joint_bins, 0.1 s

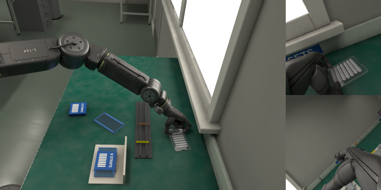R joints 46 43 -32 121 82 -37 74, 486 -30 322, -15 98 -10, 98 16 8, 81, tips 13 -10 103, 18 89 104, 3 90 105, -11 90 102, -24 88 86. L joints 87 93 -121 56 114 -21 27, 363 775 6, 31 -14 -94, -42 -91 0, 25, tips 14 -13 91, 13 -65 91, 5 -36 58, -8 -34 51, -17 -34 47. Torso joints 649. Base. Camera 740 303 630, -63 49 -61, 58 81 5

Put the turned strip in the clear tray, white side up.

128 128 128 128 128 128 128 255 128 128 128 128 128 128 128 128 128 128 128 128 128 128 128 128 128 128 128 128 128 128 73 129 129 128 128 127 129 128 128 128 128 128 128 128 128 128 128 128 128 128
